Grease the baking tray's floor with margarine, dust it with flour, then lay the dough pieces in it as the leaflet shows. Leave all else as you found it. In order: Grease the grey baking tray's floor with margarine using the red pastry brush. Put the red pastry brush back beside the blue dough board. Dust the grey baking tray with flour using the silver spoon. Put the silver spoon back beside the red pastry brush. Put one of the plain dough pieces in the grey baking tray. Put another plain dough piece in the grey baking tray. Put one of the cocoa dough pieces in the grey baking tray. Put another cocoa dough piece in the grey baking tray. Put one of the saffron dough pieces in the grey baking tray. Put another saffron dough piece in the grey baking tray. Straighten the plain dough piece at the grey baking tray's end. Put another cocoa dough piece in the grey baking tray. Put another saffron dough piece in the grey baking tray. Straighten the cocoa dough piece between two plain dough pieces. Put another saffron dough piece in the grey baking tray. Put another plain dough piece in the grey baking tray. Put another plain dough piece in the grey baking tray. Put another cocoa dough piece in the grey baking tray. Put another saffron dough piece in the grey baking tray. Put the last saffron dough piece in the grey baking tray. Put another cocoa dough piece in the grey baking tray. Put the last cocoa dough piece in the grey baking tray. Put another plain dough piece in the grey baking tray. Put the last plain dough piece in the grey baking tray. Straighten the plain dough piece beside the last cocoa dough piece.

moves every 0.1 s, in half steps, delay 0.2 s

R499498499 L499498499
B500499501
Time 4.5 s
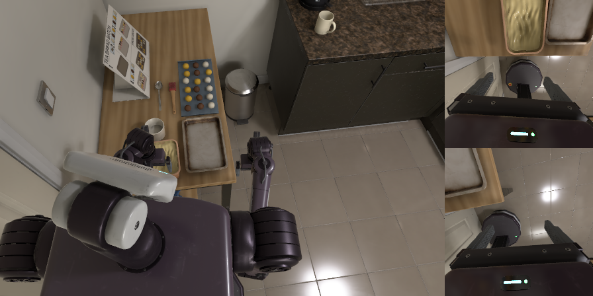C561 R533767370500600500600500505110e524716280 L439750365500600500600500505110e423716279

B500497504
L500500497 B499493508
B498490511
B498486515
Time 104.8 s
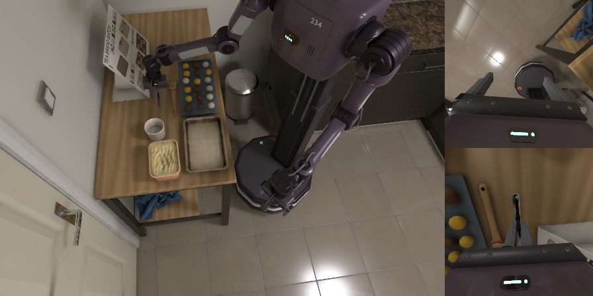C561 R421789486495600500401495488008e507710496 L553774343501600500431500572110e615716408

R503468419493524528500
R499470421489520529500
R498470426486518529500e535506503
R498470429483516532500e532506503
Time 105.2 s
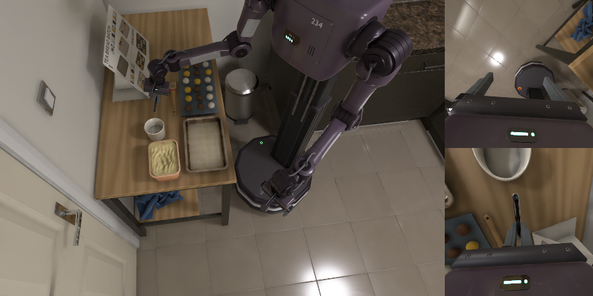C561 R421780469476597500403476505008e519714495 L553774342501600500431500572110e615716407

R498472432481514530500
R499472436481512530500
R499470439480512529500
R500470441476512527500
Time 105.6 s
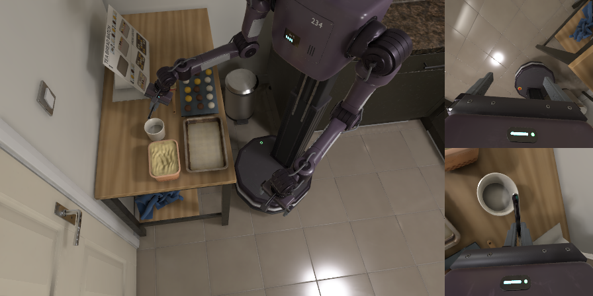C561 R420774453454589492412457521008e526715496 L553774342501600500431500572110e615716407

R500468443473510524500
R501466448471508521500
R501462450467506517500
R501464459467504511500
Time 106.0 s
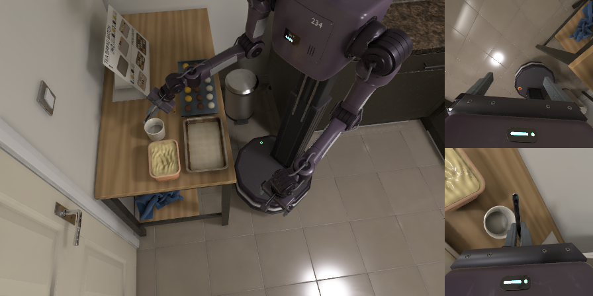C561 R420767440437575481424446537008e532716497 L553774342501600500431500572110e615716407

R503478476480502505500
R503492495493500501500
hold
hold
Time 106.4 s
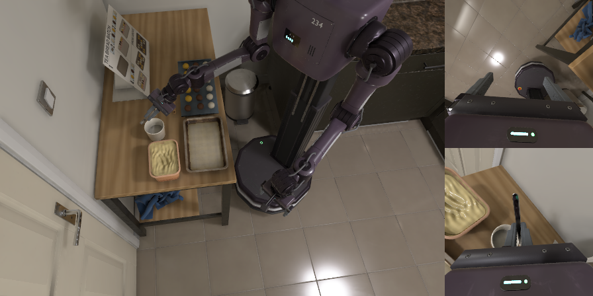C561 R420762433432566469429450550008e537716493 L553774342501600500431500572110e615716407

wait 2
R501498501
hold
R501500501
R501500501
hold
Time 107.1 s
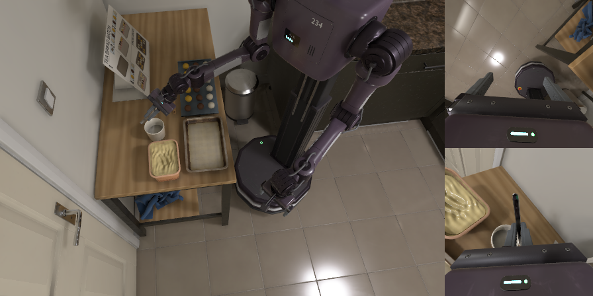C561 R420762433432566469429450549008e537716493 L553774342501600500431500572110e615716407

hold
R499482496484498501500
R498468491467498500500
R499468490463496498500
R501474489462496497500
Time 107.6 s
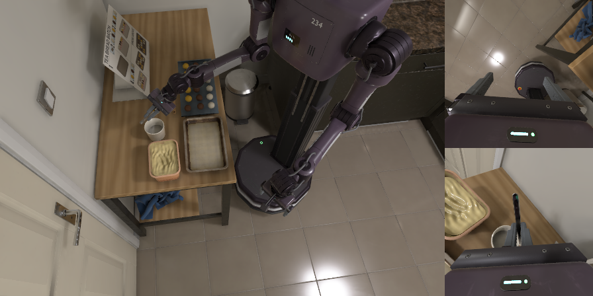C561 R419761432432564466429452551008e538716492 L553774342501600500431500572110e615716407

R499480490462494497500
R499484490462494494500
R496480493462494491500
R495478494465492491500
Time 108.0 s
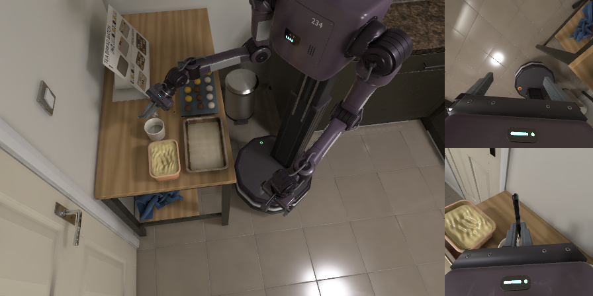C561 R419755430434553447426470561008e539716490 L553774342501600500431500572110e615716407

R492486494467492490500
R489498494469494490500
R493524495482496495500
R497546497
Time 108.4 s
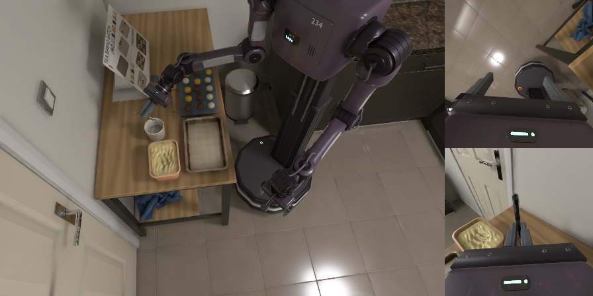C561 R417752428441541430422493562008e533716489 L553774342501600500431500572110e615716407

R500554497
R501558499
R501558499
R499552499501500499500
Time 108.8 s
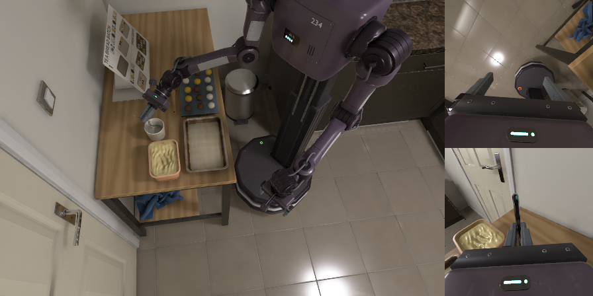C561 R416760427443536426421500561008e527716489 L553774342501600500431500572110e615716407

R500540497510500491500e484498488
R503524497522500483500e495500486
R501516499528500480500
R500516497528500480500
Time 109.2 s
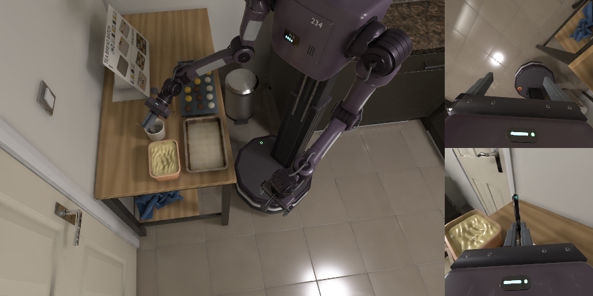C561 R415772426444540427421500561008e522715488 L553774342501600500431500572110e615716408

R499514496527500479500
R497512494527500479500
R493506493528500480500
R492498488528502480500
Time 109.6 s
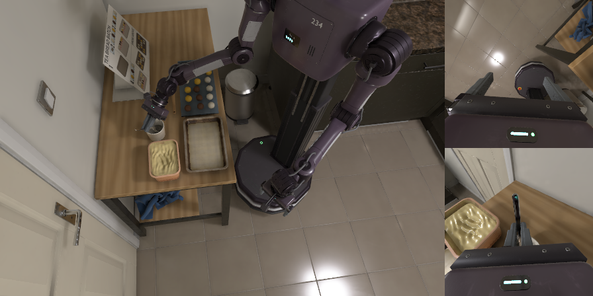C561 R415776425453562438421500561008e520715487 L553774342501600500431500572110e615716408

R494494487528500480500
R493492490527500479500
R493488490527500479500
R493480490528500480500
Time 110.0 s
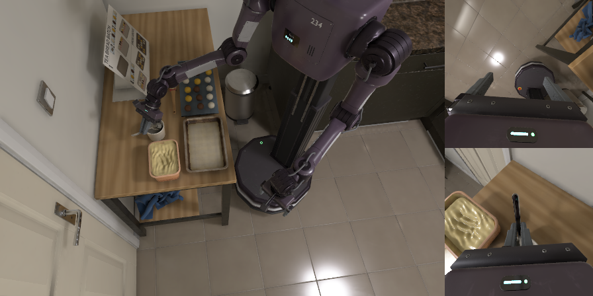C561 R413777423464580453421500561008e512712483 L553774342501600500431500572110e615716408

R492464491525500483500
R493452490519500485500
R499466493
R503486497503500497500
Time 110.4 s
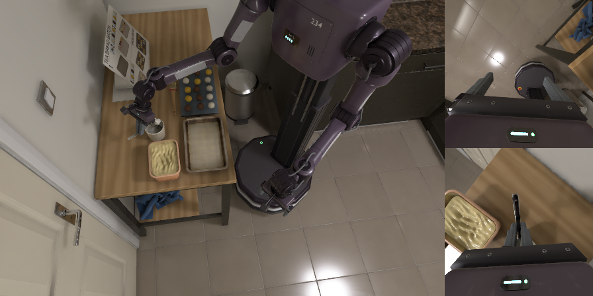C561 R411773421477593471421500561008e502707477 L553774342501600500431500572110e615716408

hold
hold
hold
hold
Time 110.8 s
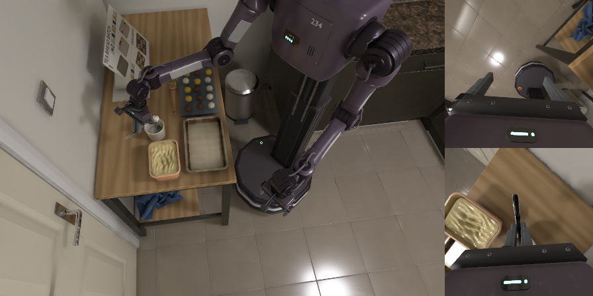C561 R410769420480595475421500561008e500706474 L553774342501600500431500572110e615716408

R538486479497494503500
R575474457494488503500
R591474448494488503500
R591476448496490501500
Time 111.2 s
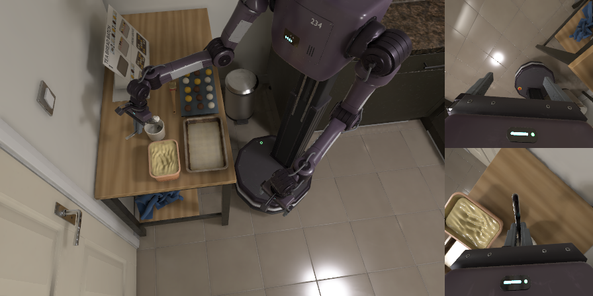C561 R413768418480594474420500560008e502707475 L552774342501600500431500572110e615716408

R589482447494492503500
R586486447493492504500
R585490445491492505500
R585492445491492505500
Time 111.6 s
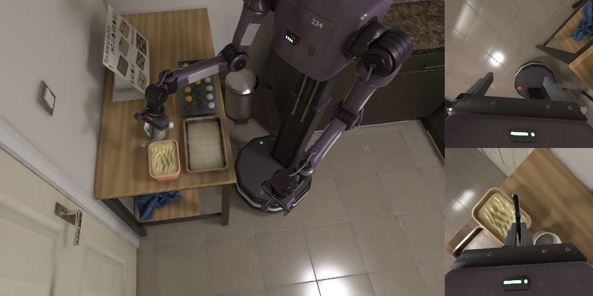C561 R433763406481593468415501553008e516712474 L553774342501600500431500572110e615716408

R586496447491490505500
R586500447490486504500
R586502449488482505500
R580502455490478507500
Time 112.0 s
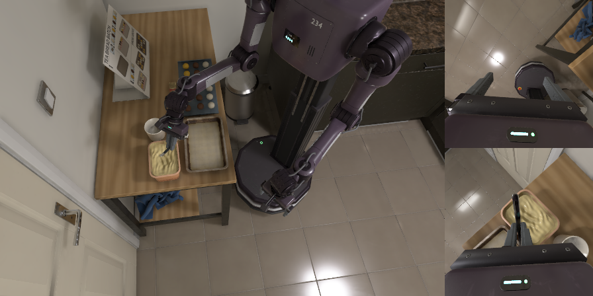C561 R451761394479590461412500548008e526715478 L553774342501600500431500572110e615716408

R550500474493484504500
hold
R501500501
hold
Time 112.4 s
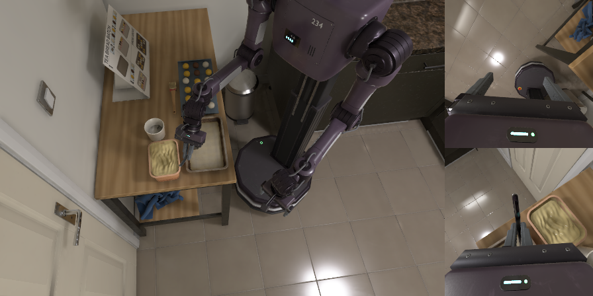C561 R467762384481586452406499535008e530716482 L553774342500600500431500572110e615716408

R500498503
R510488529490500504500
R522476561475500509500e567502563
R515476532475500509500e547500541
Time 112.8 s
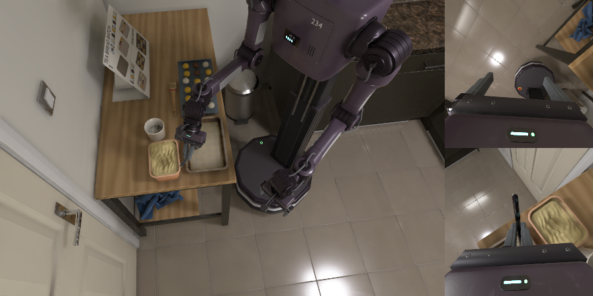C561 R467762384482586452406500535008e530716482 L553774342501600500431500572110e615716408

R495484464486500505500e492500485
R491492457493500504500e481500479
R506496497494500503500
R500494494493500504500
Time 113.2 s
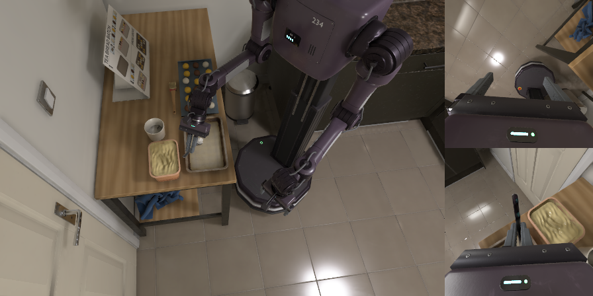C561 R469758387478577440406500535008e538716488 L553774343500600500431500572110e615716408

R477490456493500504500
R470490457494500503500
R482492492494500503500
R503494489491500502500
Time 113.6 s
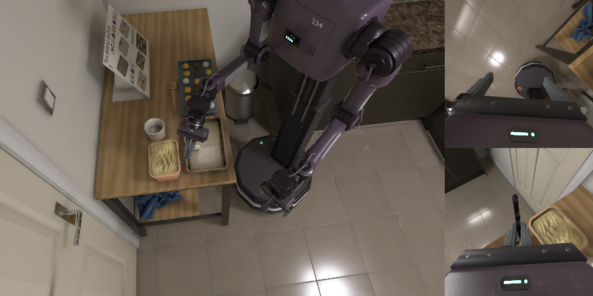C561 R466757381476573436406500535008e536716486 L553774342500600500431500572110e615716407

R526492458491500502500
R553492472494500503500
R571494519494500503500
R557494522493500504500
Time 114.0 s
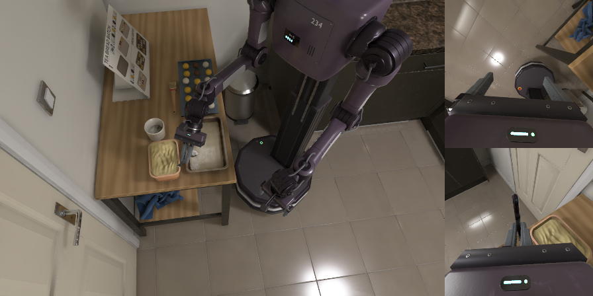C561 R466756375475569432406500535008e535716484 L553774342501600500431500572110e615716408

R523492487493500504500
R514494498493500501500
R529496544493500501500
R534494550493500504500
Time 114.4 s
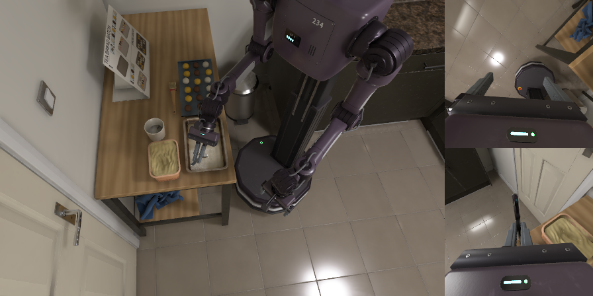C561 R477754375473565429406499535008e541716490 L553774343500600500431500572110e615716408

R529492520493500504500
R534492526494500503500
R548496559493500501500e551478559
R517496552491500502500
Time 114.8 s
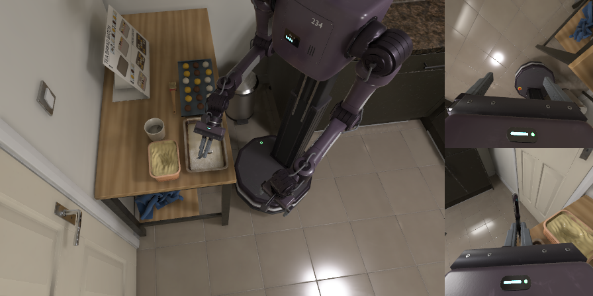C561 R483753382472561426406500535008e547715498 L553774342501600500431500572110e615716407

R464494514493500504500
R445494523494500503500
R454496565493500501500
R466494543491500502500
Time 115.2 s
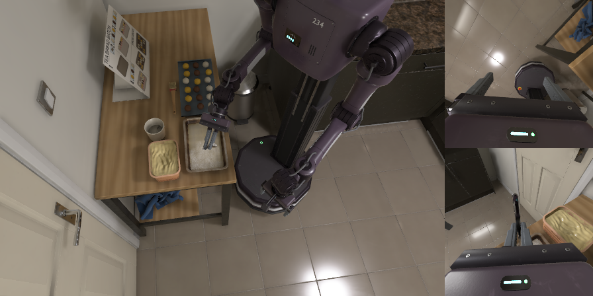C561 R485752390471556423406500535008e552712506 L553774343500600500431500572110e615716407

R467492478493500504500
R476494470494500503500
R492496510494500503500
R483496508494500503500
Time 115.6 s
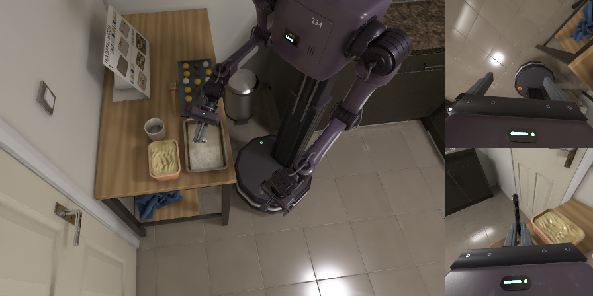C561 R476751395470551420406500535008e547712508 L553774343501600500431500572110e615716407

R458494471493500504500
R452494476494500503500
R468496515494500503500
R496494504493500501500
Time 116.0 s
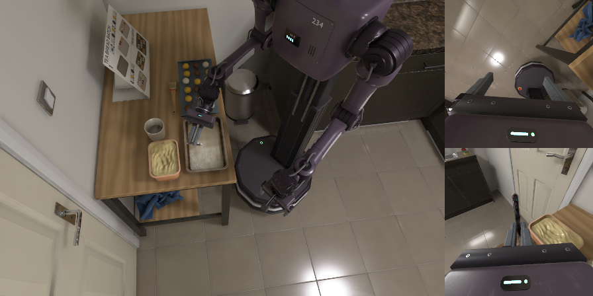C561 R470750392469547417406500535008e543714506 L553774342500600500431500572110e615716407

R521492454491500502500
R545492446493500504500
R562496476494500503500
R550496484494500503500
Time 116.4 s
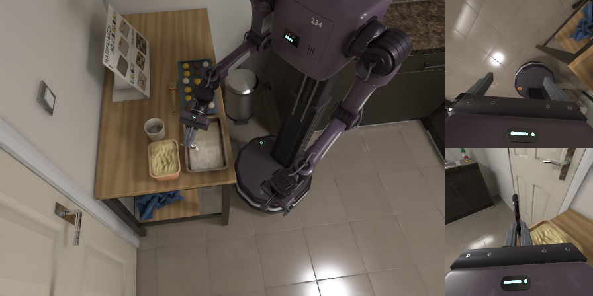C561 R467750389468542415406500535008e541714503 L553774343501600500431500572110e615716407

R520496471493500504500
R516496494491500502500e517500492
R532498541493500501500
R542494538494500503500
